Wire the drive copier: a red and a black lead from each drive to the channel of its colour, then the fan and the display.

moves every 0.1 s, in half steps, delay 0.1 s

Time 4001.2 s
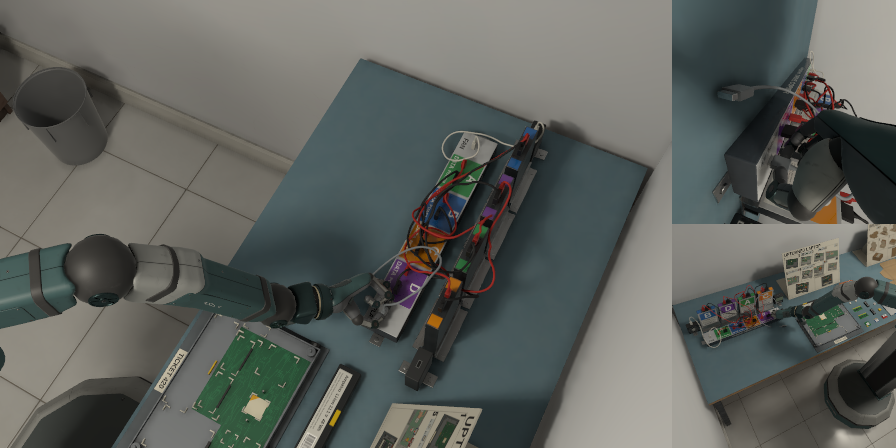C563 R500845373573556461550495587003t518533606i520559608m507545563e399742355

hold
R503506498t504515493i502485491
Rt504516492i502484490
R502508499
R501508502i503485491
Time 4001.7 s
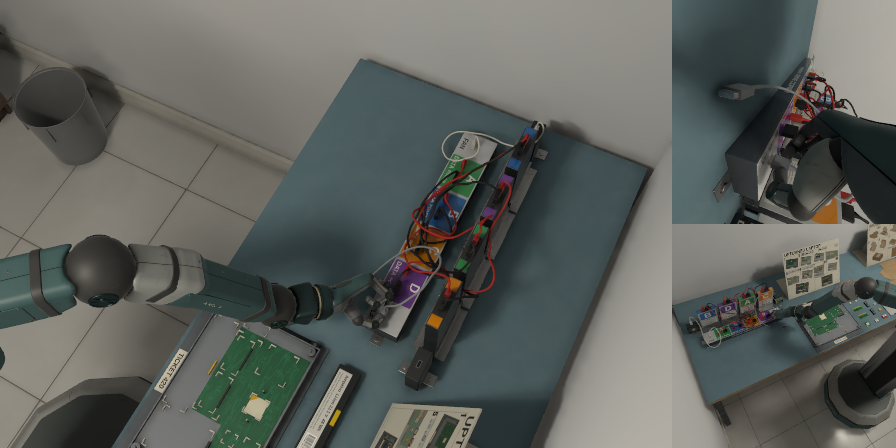C563 R500845373573556461550495587003t518534606i518559608m507545563e399743355

hold
R497510500
hold
R498512497502500499500i502484490
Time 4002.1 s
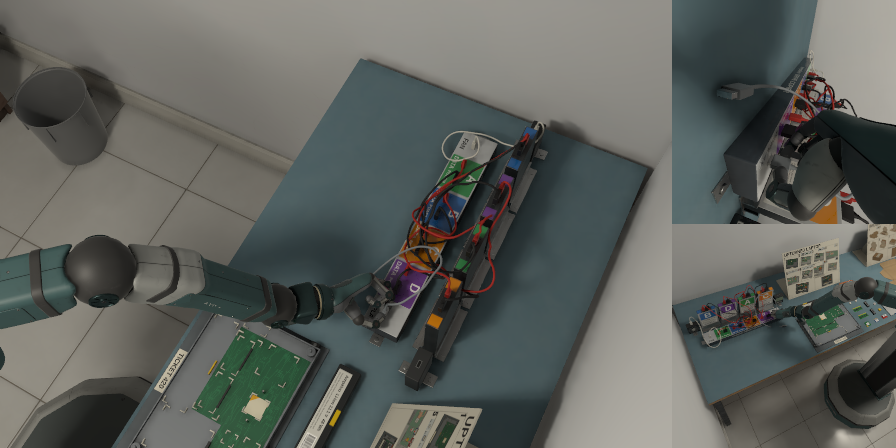C563 R500845373573556461550495587003t518534606i520560608m507545563e399743355

hold
R502510499
hold
hold
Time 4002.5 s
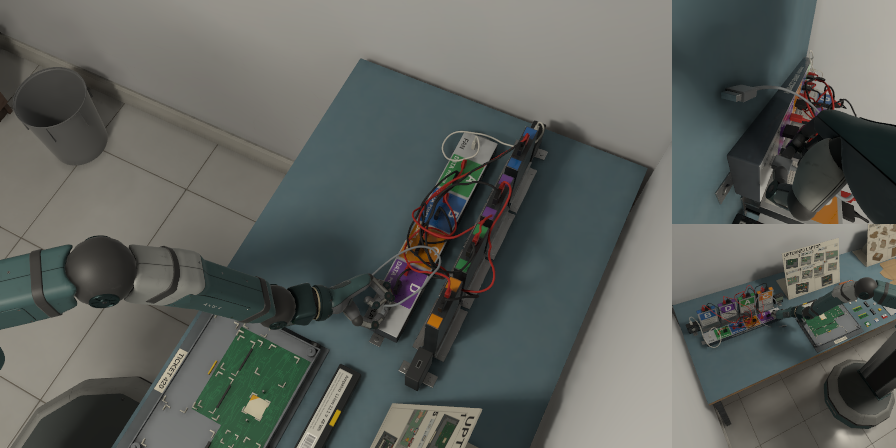C563 R500846373574556462550494587003t518534606i518559608m507545563e399743355

R502510499t505517491i504483490
R502512499t504518491
R502514499498500501500
R502516499
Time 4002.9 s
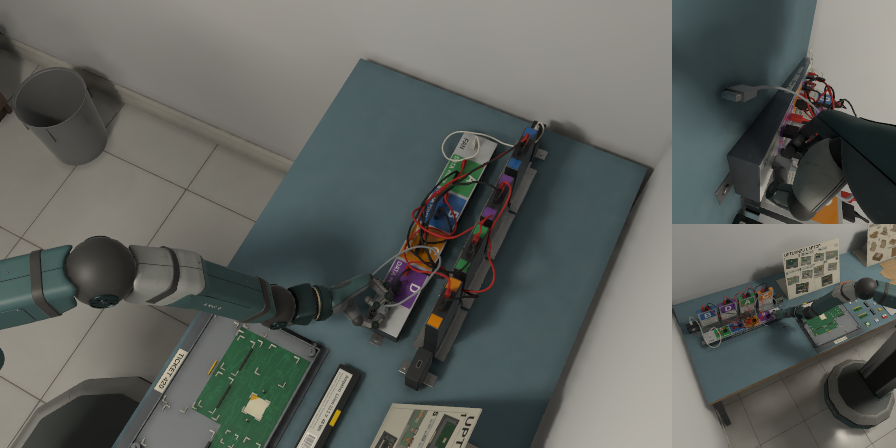C563 R500846373574556461550494587003t518534606i518559608m507545563e399744355

R500516500
hold
hold
R500512500t504518490i504482488
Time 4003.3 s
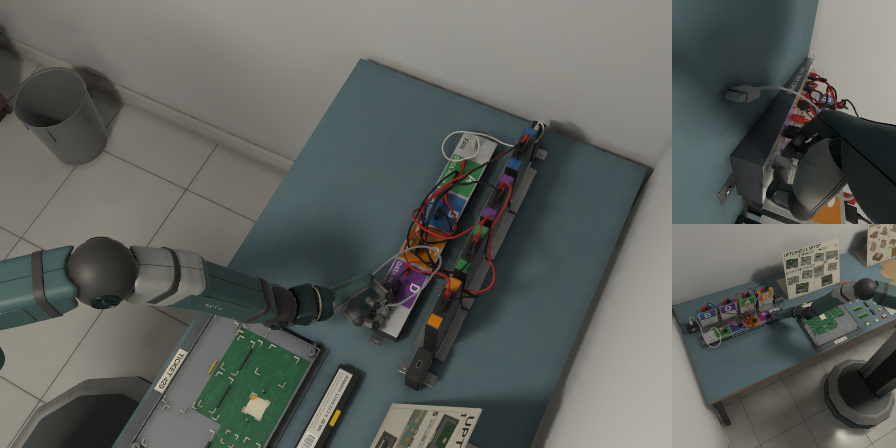C563 R500847373574556461550494587003t518534606i518559608m507545563e399744355

Rt504519490i504481488
R500514500
R500514500500500500500
R497514500
R497516500501500502500
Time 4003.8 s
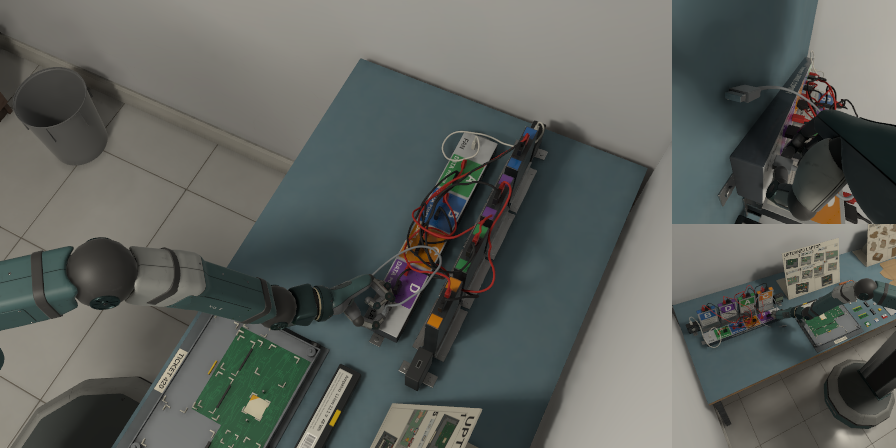C563 R500847373574555462550494587003t518534606i518559608m507545563e399745355

hold
R499518498
R499518498500500500500
hold
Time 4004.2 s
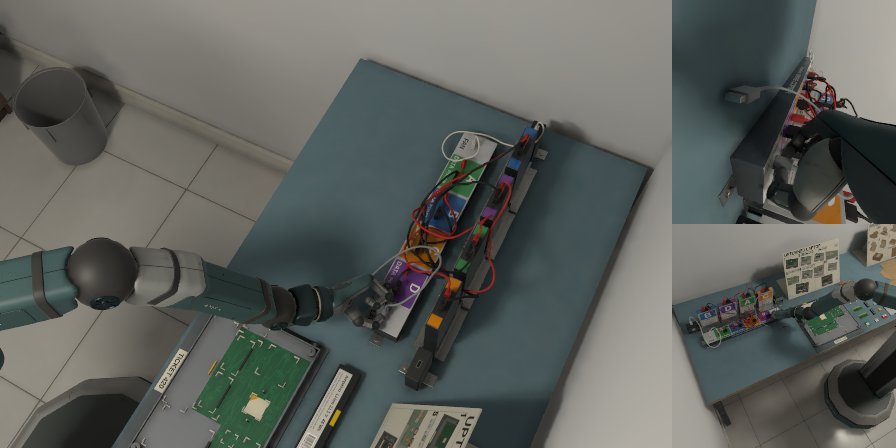C563 R500847373574556462550493586003t517534606i518559608m507545563e399745355

R497518500
hold
hold
R499514498t505517492i503483490
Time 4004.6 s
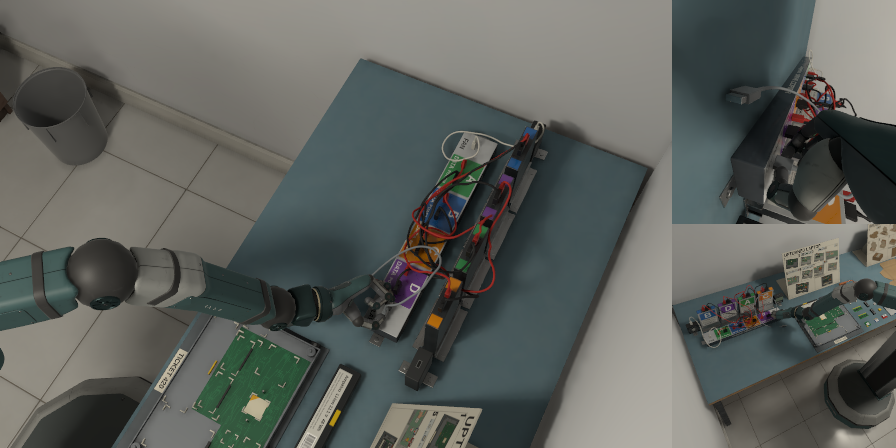C563 R500847373574555462550492586003t517534606i518559608m507545563e399745355

R500510500t505515493i503485491
R500506500t505513494i503486492
R498504501t504512494i502487492
R500502500498500501500t504512495i502488493
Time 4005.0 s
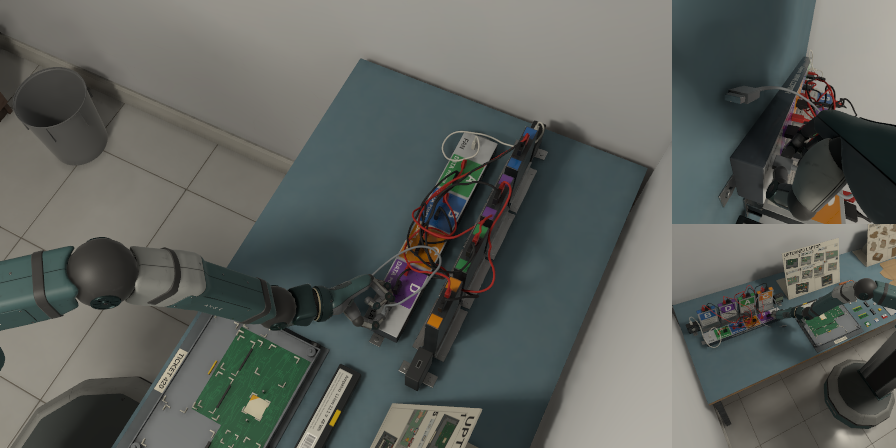C563 R500847373574556462550493586003t518534606i518559608m507545563e399744355

R500500500497498502500t504511495
R498500501
R500496500i502489494
R500496500498500501500
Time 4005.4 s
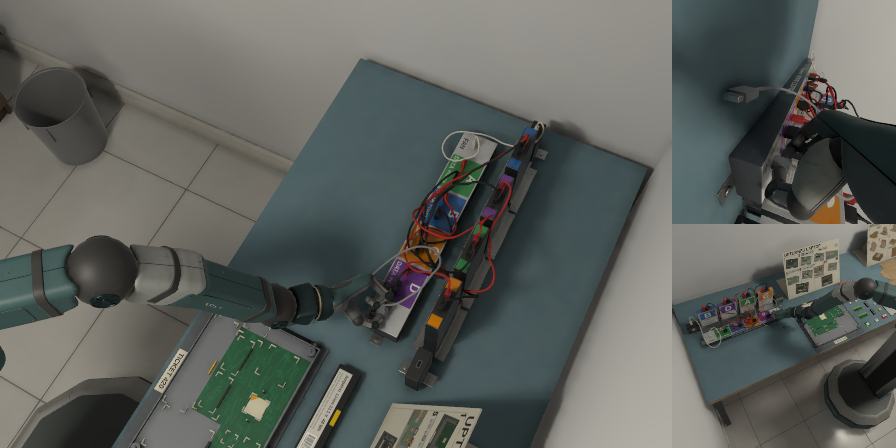C563 R500846373573556461550495587003t519533606i518559608m507545563e399743355

R500494500
Rt502511495
hold
Ri502490494
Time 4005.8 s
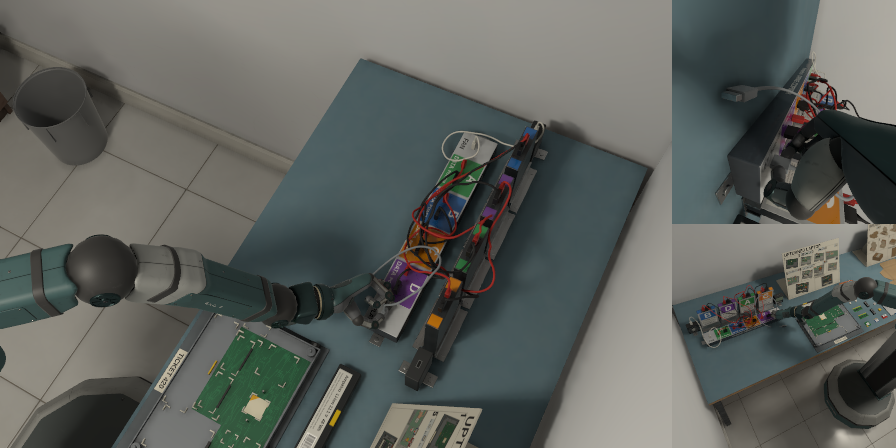C563 R500846373573556461549496587003t520533607i518559608m507545563e399743355

hold
Rt500508497i501492496
Rt500503499i500497499
R498498501t500499500i500501500
Rt500496501i499503500
R500500500t500495500i499505499
hold
Rt500500499i500503500m500499502
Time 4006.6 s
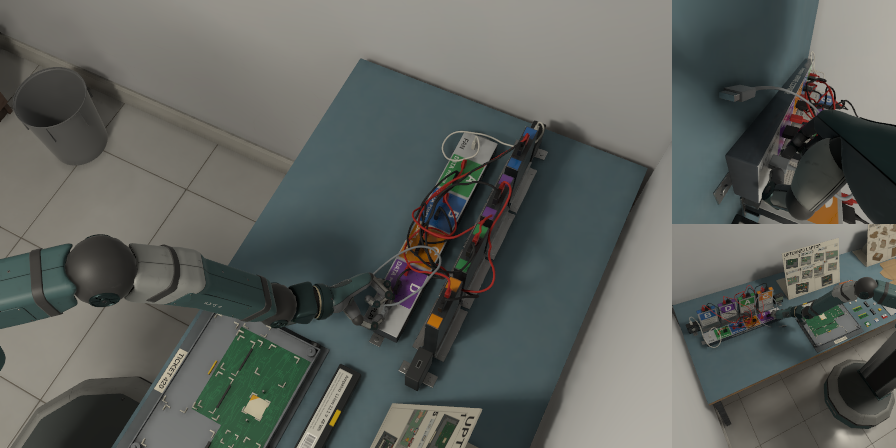C563 R500846373573556461549496587010t520529607i518563608m507545563e399743355

Rt499501499m500499506
hold
Rm500500505
Rt499500500m500500502
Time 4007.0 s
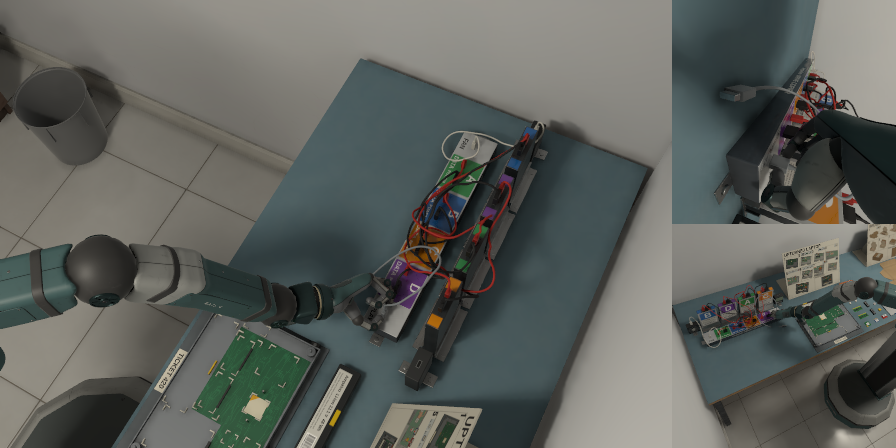C563 R500846373573556461549496587010t519529606i518564608m507544568e399743355

R498498501
R491488505500500500500i499501500
R482474509500498500500m500500501
R472458516501498502500t499500500m500500503
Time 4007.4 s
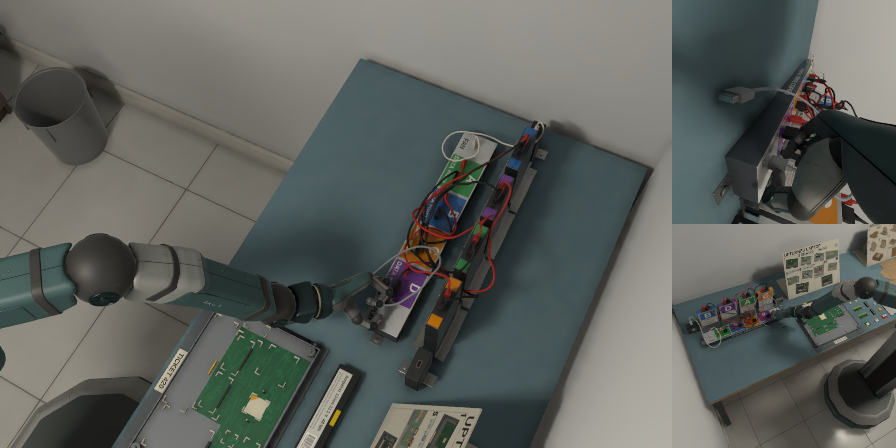C563 R498844374573556462549496587010t519529606i517565608m507544570e398739356

R465446520501496502500t498494500i499505499m500500504
R454434523503496500500t497486502i498514501
R444426525504496502500
R435430527505496506500
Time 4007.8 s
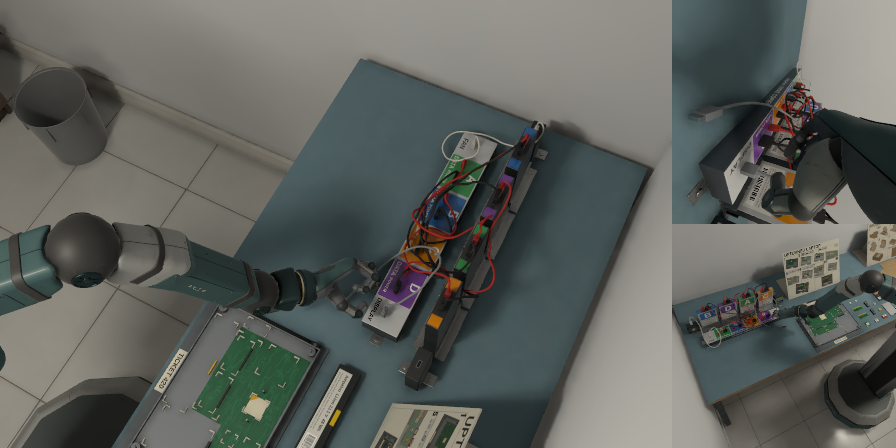C563 R490832379574557465547494588023t517520607i516573608m507544573e395722358

R434442528505498514500m500500501
R443464534508500524500t500499500
R455484537512504531500t500499500
R462496536511508534500
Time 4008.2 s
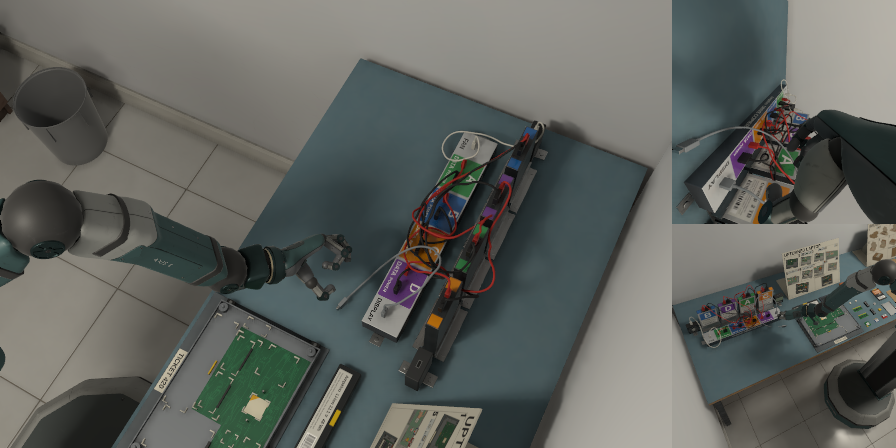C563 R476822386566568469546495588031t516515608i516579609m507544574e388708361

R464500535510508535500
R461498535508510537500
R460494533507510535500
R457490533506512534500
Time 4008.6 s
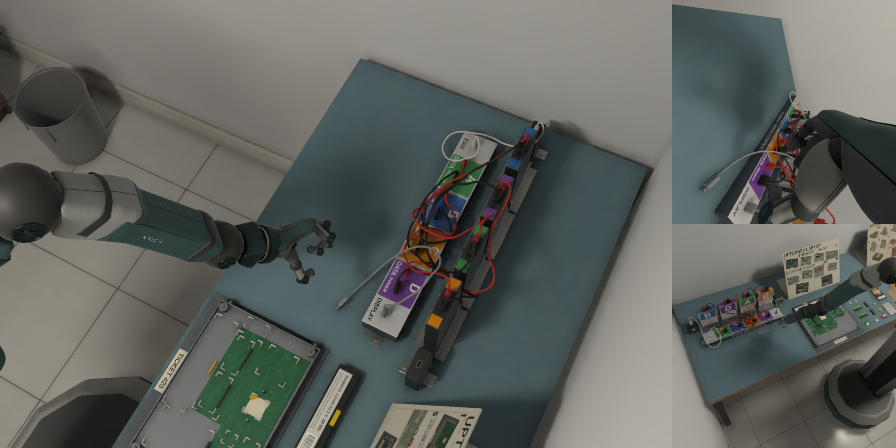C563 R468822393545584470553502585032t516514608i516579609m507544574e384702363

R453488531504512535500
R451486528502514536500
R452484527502514532500
R469488516500510520500
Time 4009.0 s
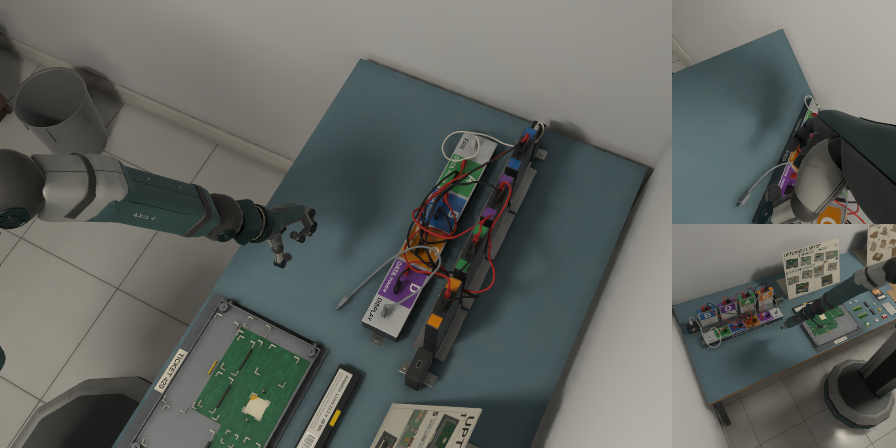C563 R457820399519593470559514580032t516514608i516579609m507544574e380698366

hold
hold
hold
hold
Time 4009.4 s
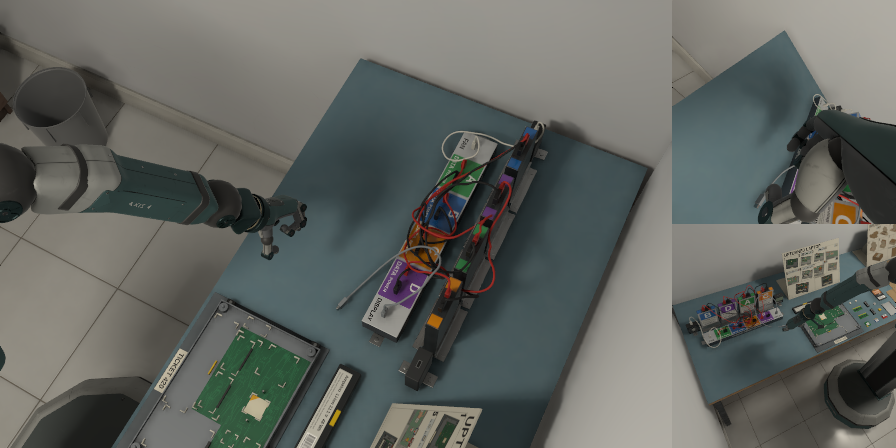C563 R454819400513594469560517578032t516514608i516579609m507544574e380697366

R502502463504514502500t501505498i501495498
R504504424508528504500t500507499i500498499
R504504406510534503500t501512498i502489497m500500498
R499504407510534503500t501505499i501495500m499500500
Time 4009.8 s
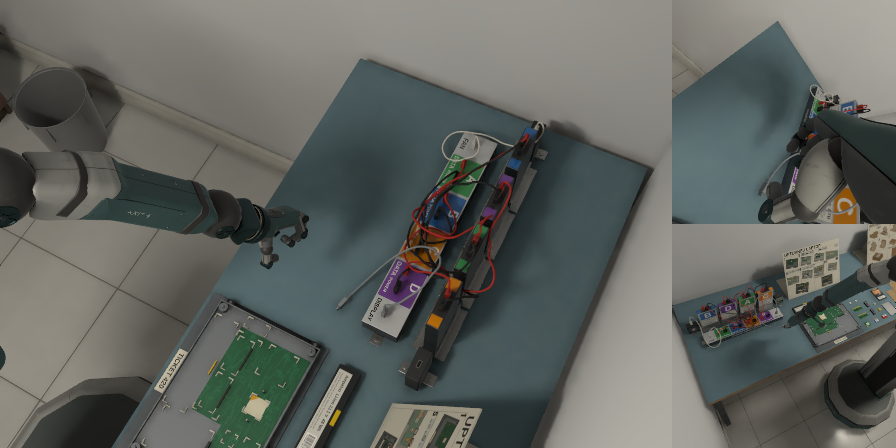C563 R454819390507596471569516570025t516519607i516576608m507544574e381695360

R496504410510534503500i501495500
R493504409510534503500t500499500i500498501m500500501
R491502409510534503500
R489502410510534503500t500502500
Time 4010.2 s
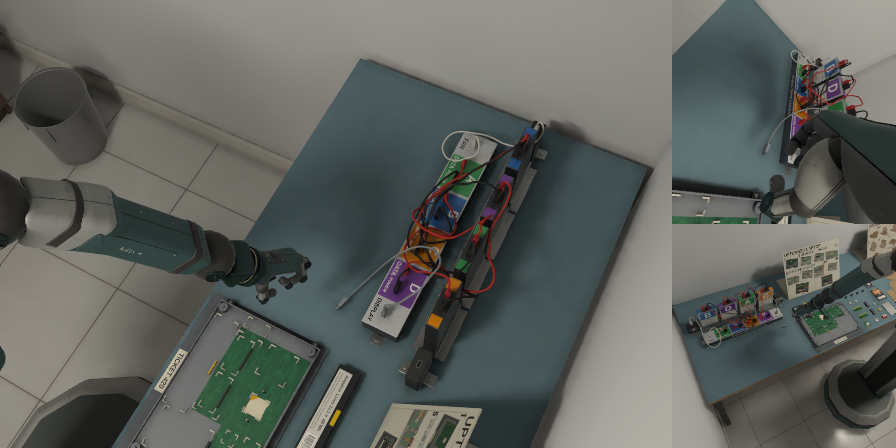C563 R453820372499598478585512551018t517523606i517570608m506544574e381692351

R483502412510534503500t500508498i501491497m500500499
R480502412510534503500t500502500i500499500m499500500
R477500414510534503500i500501500m500500501
R474502417510534503500m500500501
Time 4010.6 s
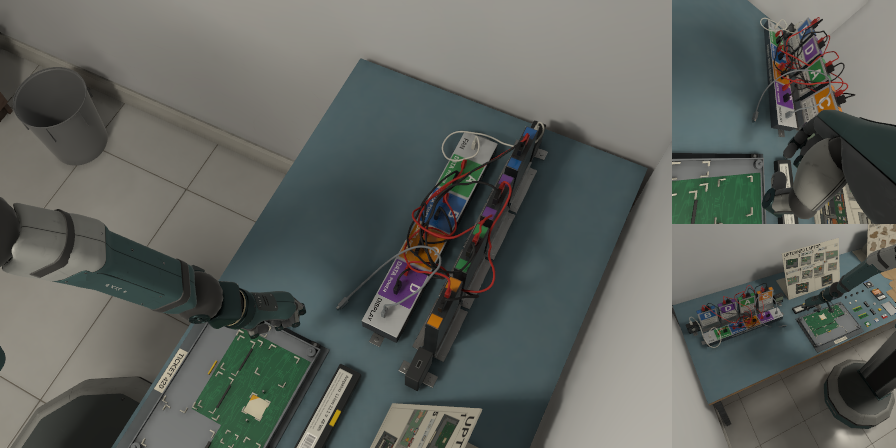C563 R449821354493599486595511529011t517528606i518565607m506543574e380689342

R473500419510534500500
R470500422510534500500
R466500423510534500500
R464498424510534500500
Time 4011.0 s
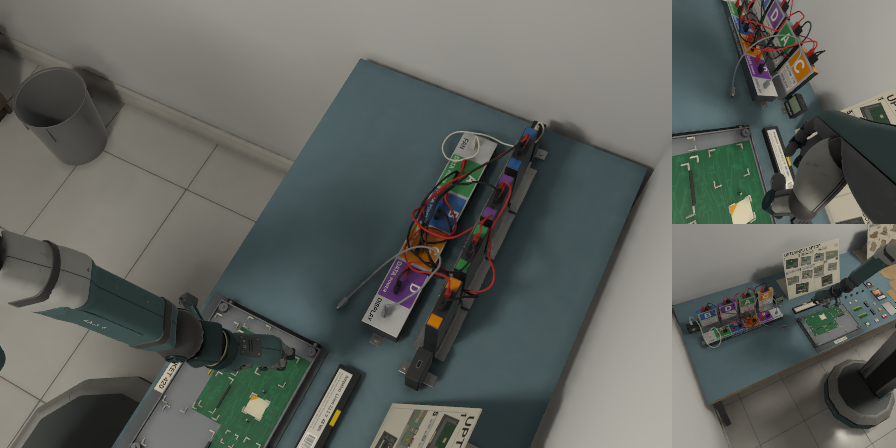C563 R442821338490599496599510505015t517526607i517568608m506543575e378687334

R462498428510534500500
R459498430510534500500
R458498432510534500500
R454498434509534498500
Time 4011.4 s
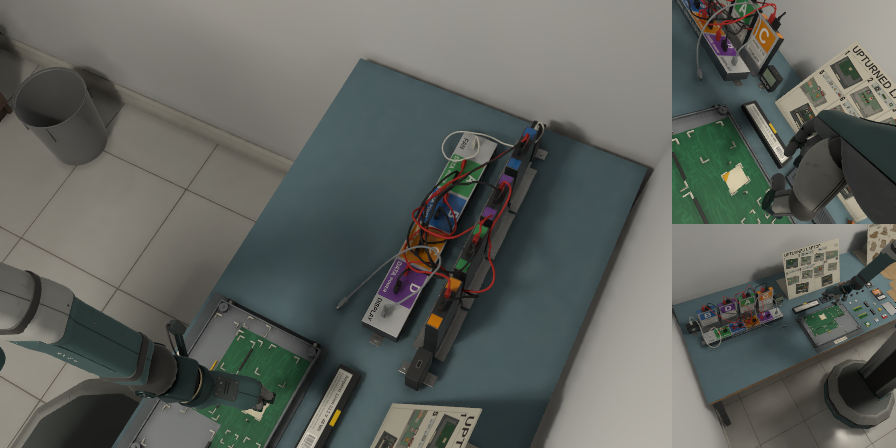C563 R434820324491599507597510480015t517525607i517568608m506543575e375684326

R453498438509534498500
R452496441509534498500
R449496443509534498500
R450496448509532498500
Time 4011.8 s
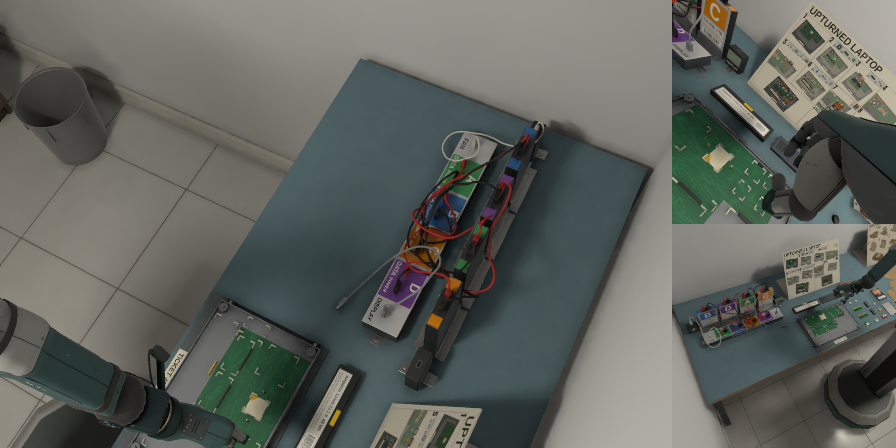C563 R424820312496599516590511457015t517525607i517568608m506543575e371681320

R469498466504520499500
hold
hold
R499500498
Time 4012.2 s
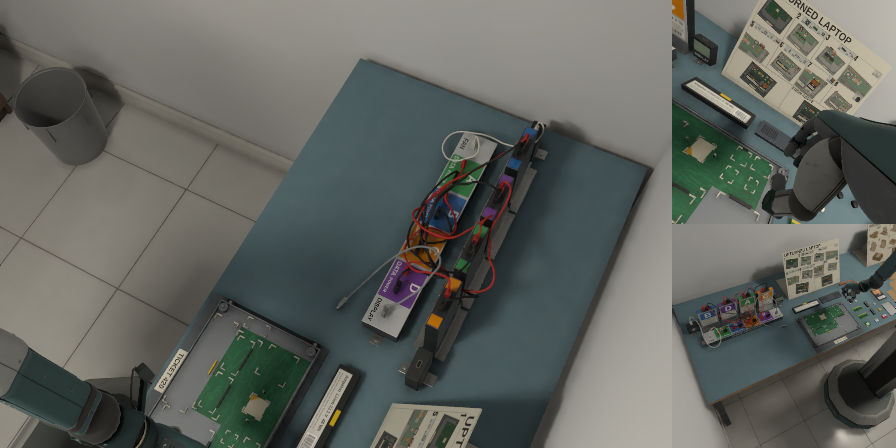C563 R419819307498598519584512447015t517525607i517568608m506543575e369681317

hold
B506500500
B516500500
B527500500
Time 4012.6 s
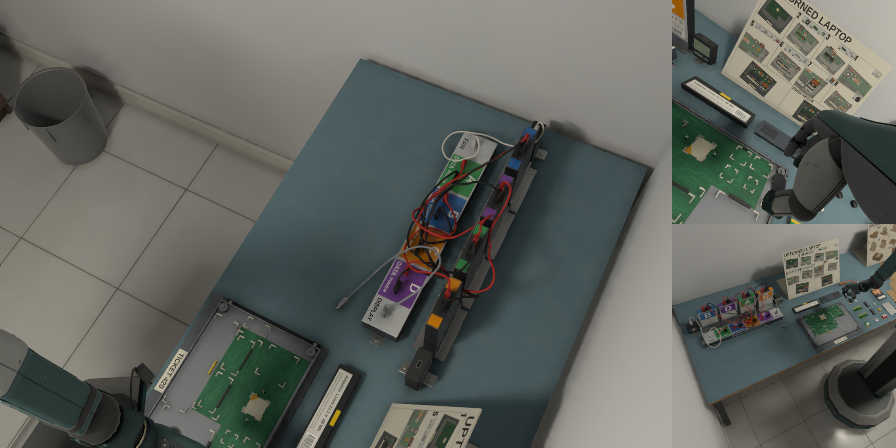C563 R419819308498598519584512447015t517525607i517568608m506543575e370681320

B538500501
B547500501
B555500501
B561500500
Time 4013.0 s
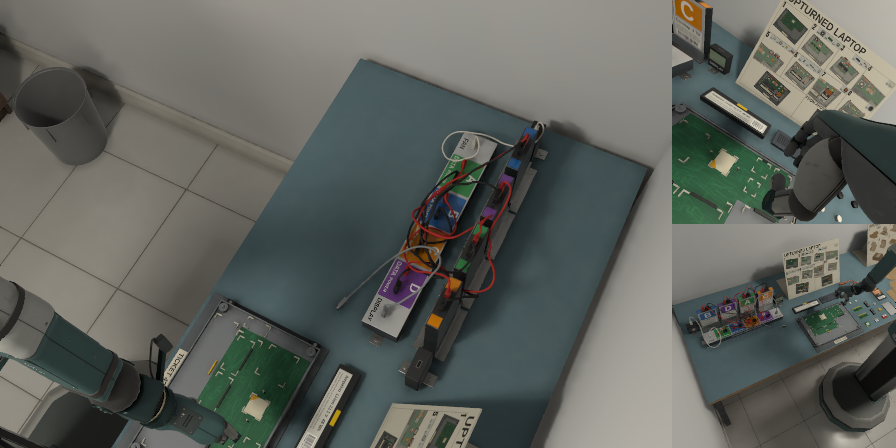C563 R428819323498598519584512447015t517525607i517568608m506543575e379681337

B565500500
B567500501
B568500501
B566500501
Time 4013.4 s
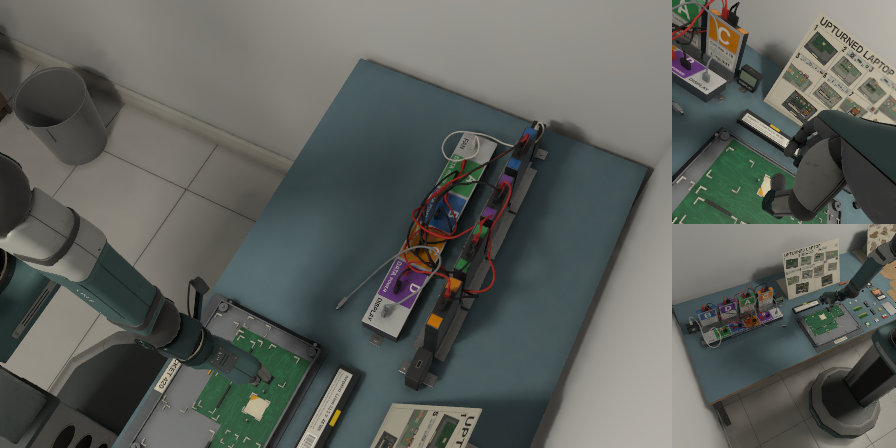C563 R441819348498598519584512447015t517525607i517568608m506543575e393681362

B563500500
B557500500
B549500500
B541500501
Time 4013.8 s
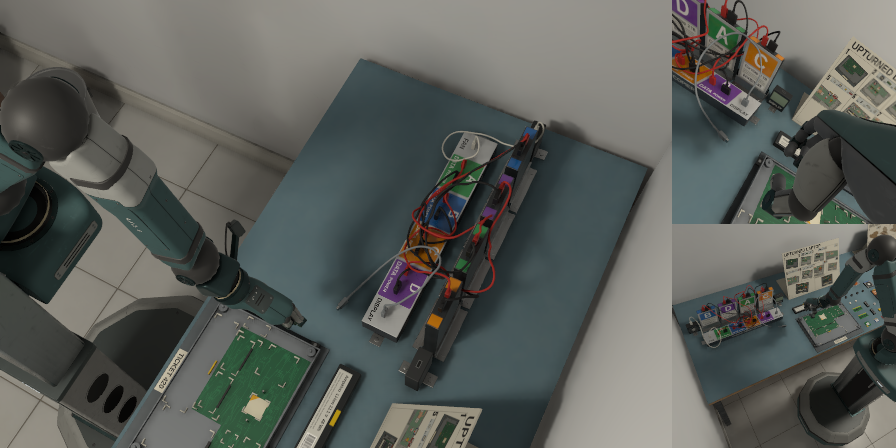C563 R453819372498598519584512447015t517525607i517568608m506543575e404681384

B531500501
B520500500
B509500500
hold
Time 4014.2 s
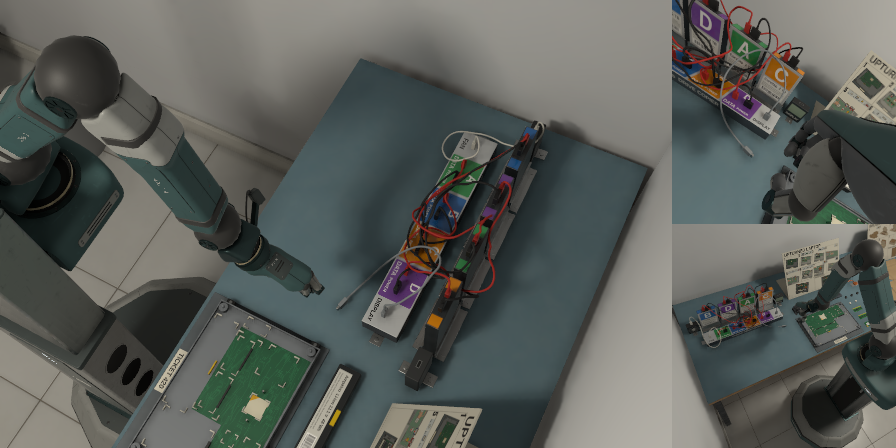C563 R458819382498598519584512448015t517525607i517568608m506543575e409681392

hold
hold
hold
hold
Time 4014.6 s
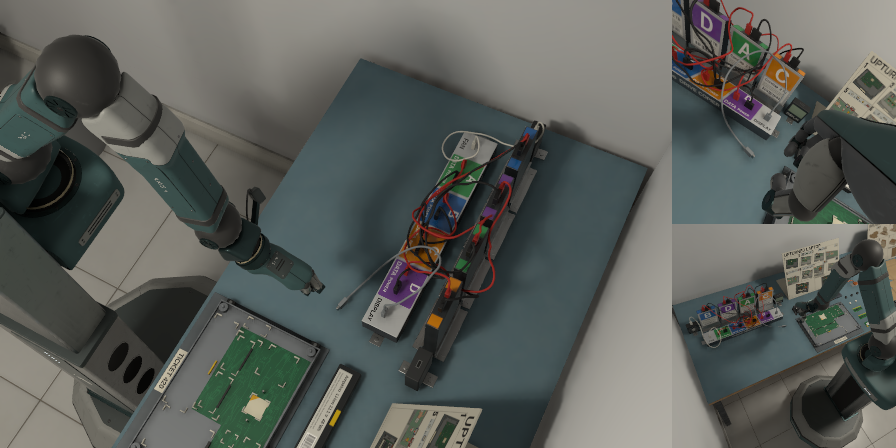C563 R458819382498598519584512448015t517525607i517568608m506543575e409681392

hold
R529532498504508492500
R556566498508514484500t501504499i501497499m500500499
R564586499508518481500t501501500i500499500
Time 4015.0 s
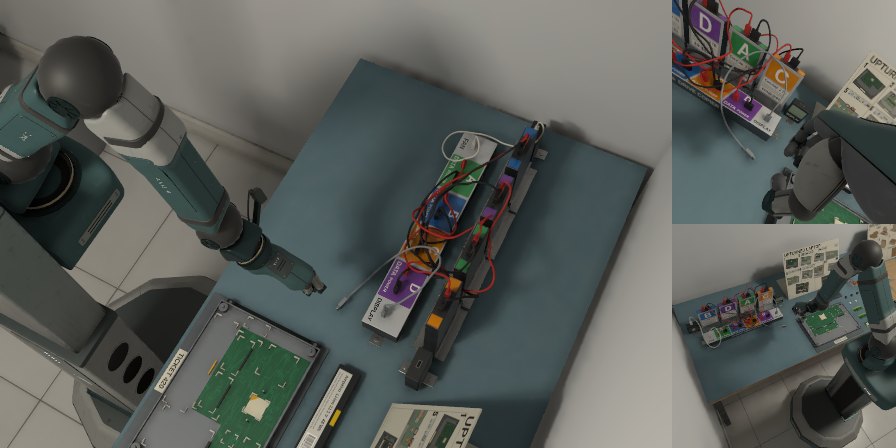C563 R462824382502598521583510445015t517526606i517568608m506543575e415687391

R558588501509518478500t501506498i501495498m500500498
R545580503509516478500t501510497i501491497m500500497
R534572505508514481500t500501500i500498500m500500501
R524560505506510485500t499496502i499503502
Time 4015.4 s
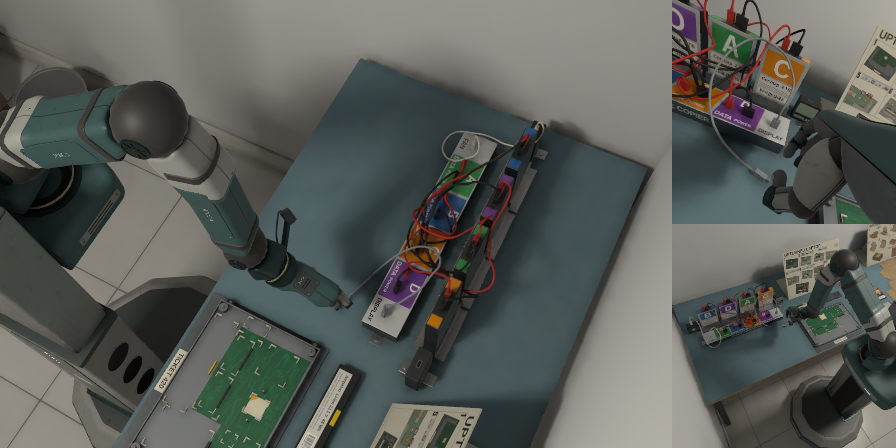C563 R474841382519595526577503436004t518533604i518562605m506543572e428707388

R515544504504508489500
R507524502t500496501
R503508500500502497500
hold
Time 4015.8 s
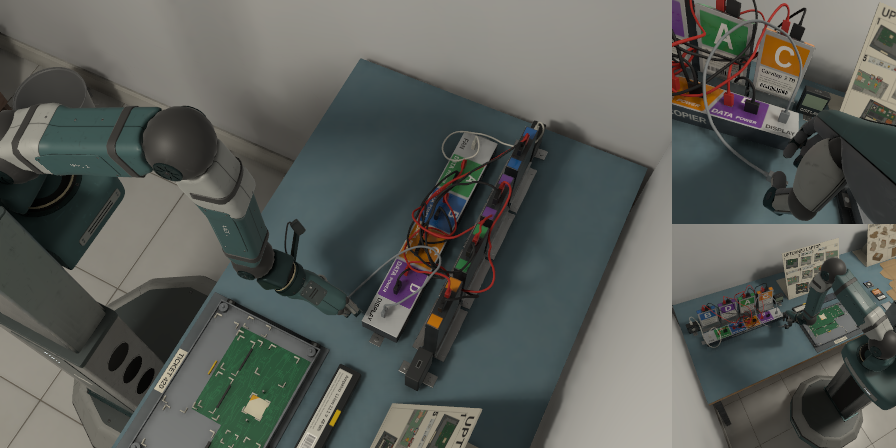C563 R477849383526593528574500432012t517527607i517566608m506543574e432714388

hold
R500500500500500500500
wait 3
R500520500
R500540500
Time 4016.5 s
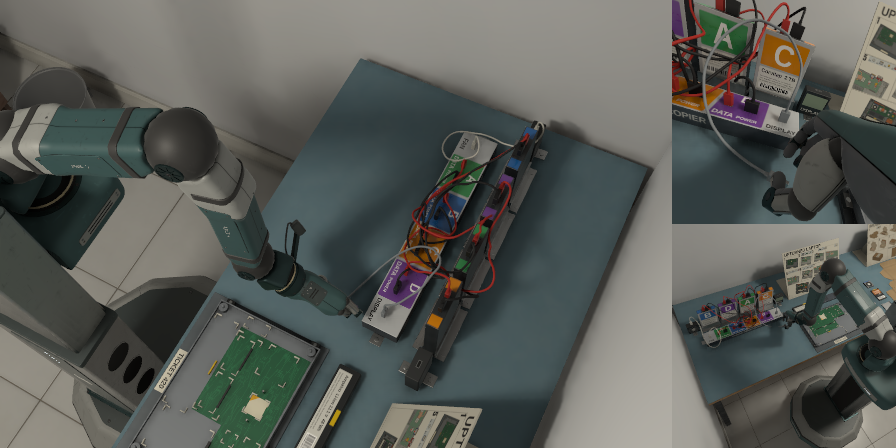C563 R477851383526592528574500432012t518527606i517566608m506543574e432716388

R502542499
R500532500
R499518498
hold
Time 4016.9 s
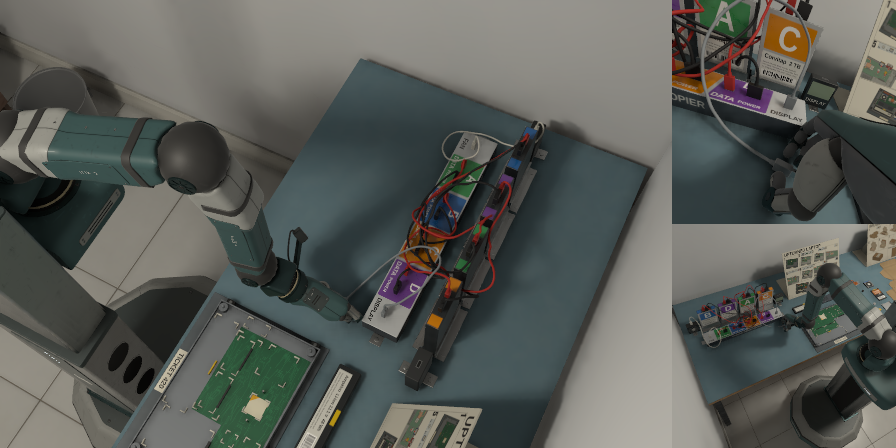C563 R477858383526592528574500432012t518527606i517566608m506543574e434722387

hold
Rt500505500i501495500
hold
R501500502i501495500
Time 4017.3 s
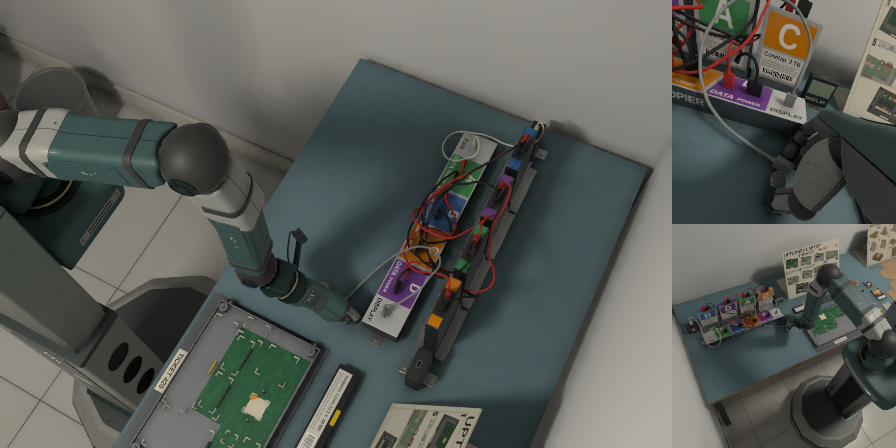C563 R477858383526592528573500432008t518530607i518563608m506543574e434722387

Ri500495500
Rt500502500i500495500
Ri500495500
Rt500503500i501495500
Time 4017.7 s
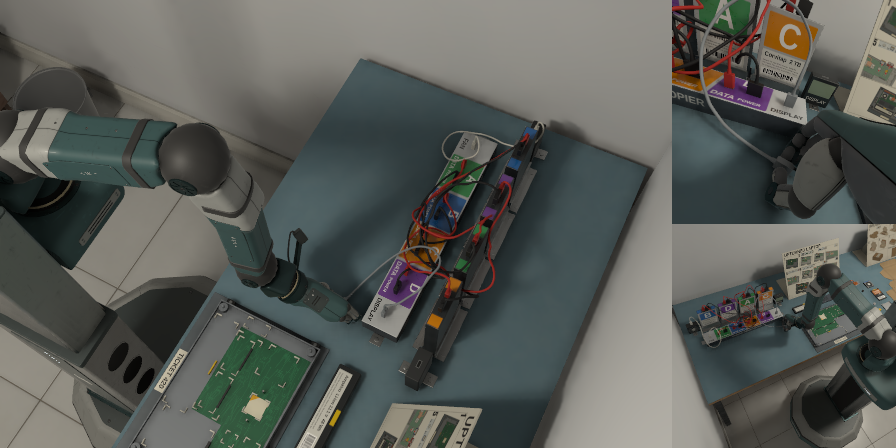C563 R477858383526592528574500432002t518533607i518558608m506543574e434722387

Rt500503500i501495500
Rt500503500i501495500
Rt500500499i500499499
Rt500502497i500497497m500500498
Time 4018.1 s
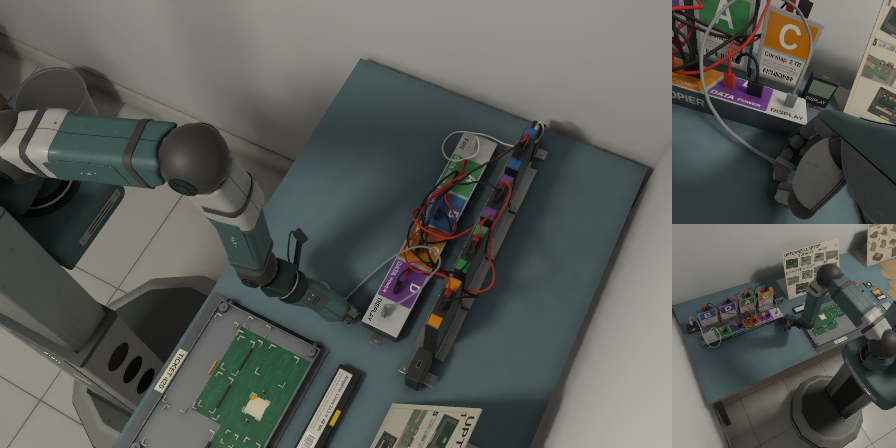C563 R477858383526592528574500432000t517535607i519554609m506543574e434722387

Rt501505497i501495496m500500497
Rt501506497
Rt501506498i501494497m500500497
Rm500500497
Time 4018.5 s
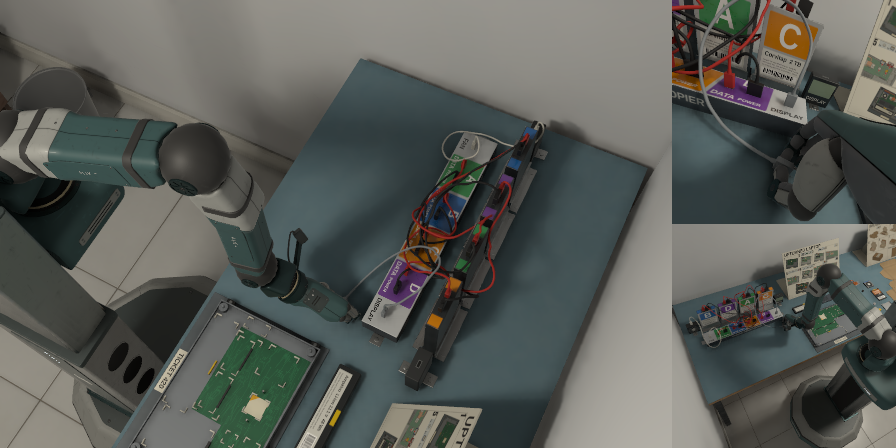C563 R477858383526592528574500432000t518535606i519554608m506544571e434722387

Rm500500497
Rm500500497
hold
Rm500500497
hold
Rm500500497
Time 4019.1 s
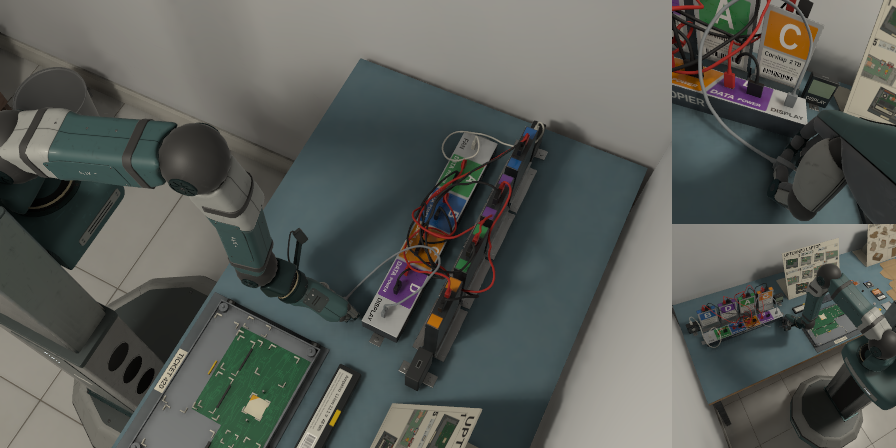C563 R477858383526592528574500432000t518535606i519554608m506544566e434722387

hold
hold
Rm500501498
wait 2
R488490507504502502500
R474484512508506504500
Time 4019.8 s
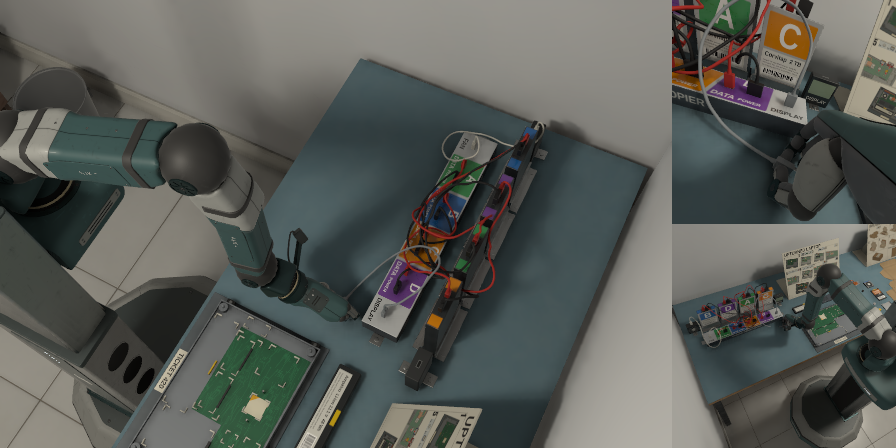C563 R477857384526592529573501432000t518535606i519554608m506545563e434721387

R462486516513512508500
R455492519520518513500
R450494520522522516500
R449496522523524517500
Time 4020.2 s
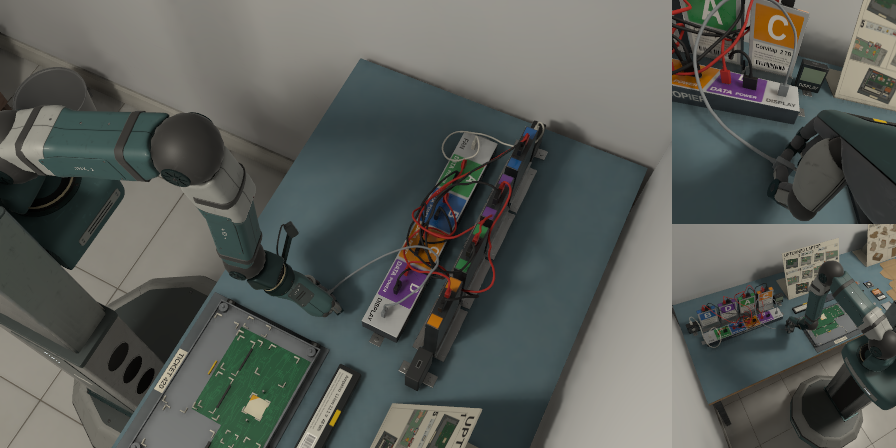C563 R467855388522590537564516424000t518535606i519554608m506545563e433716388

R445498524522526516500
R442500526522526513500
R439502526521528511500
R435502527518528511500
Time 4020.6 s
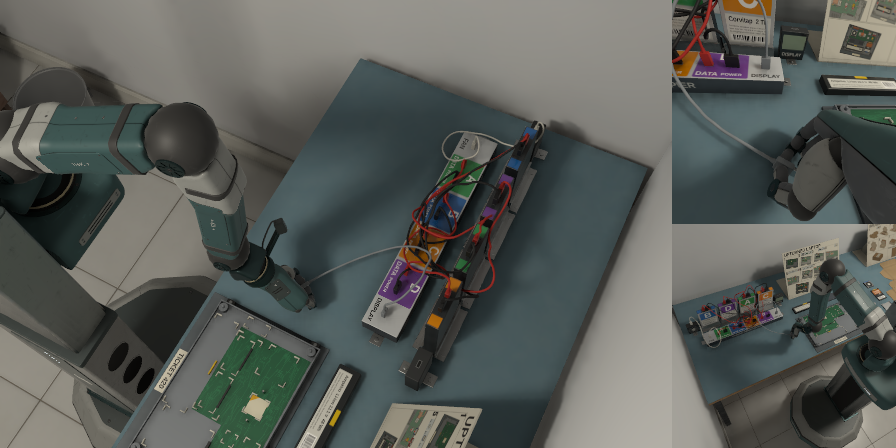C563 R455854393522585547545534418000t518535606i519554608m506545563e432713390

R431502525518528511500
R434500522517526512500
R442500519512522513500
R451502515511516514500
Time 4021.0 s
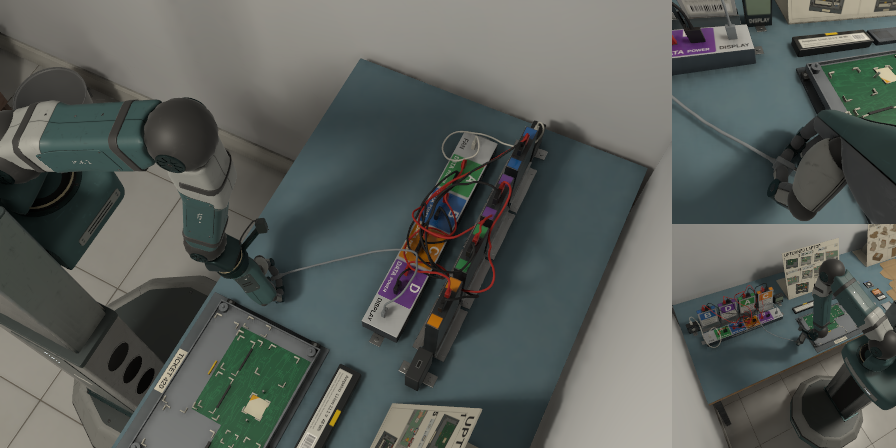C563 R441854398525581553526547416000t518535606i519554608m506545563e432712391

R458502511507512512500
R468502507506508511500
R481500505
hold
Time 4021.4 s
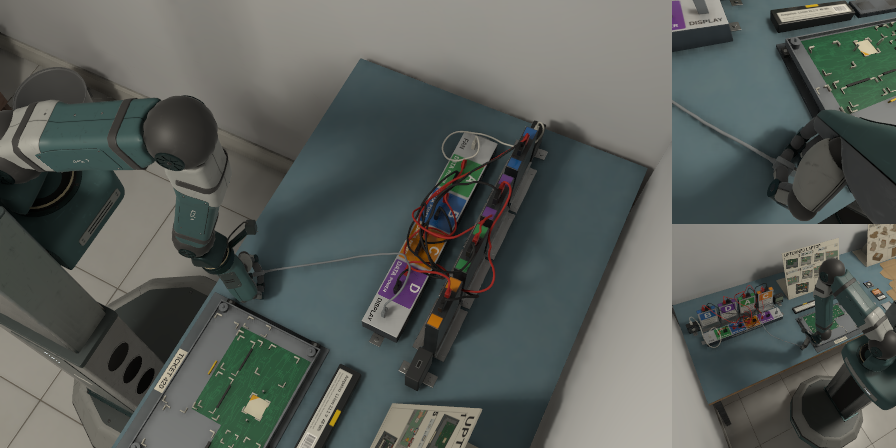C563 R434855400523581555516552416000t518535606i519554608m506545563e432712391

hold
hold
R517504492497494492500
R532506489491488484500
